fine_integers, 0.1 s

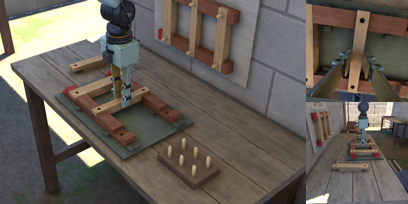R 761 107 860, 0 0 -100, 0 -100 0, 31. Camera 74 -920 1693, 52 64 -57, 78 -63 0
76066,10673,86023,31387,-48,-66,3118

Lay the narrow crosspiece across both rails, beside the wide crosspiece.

76049,10670,85520,31387,-56,-61,0
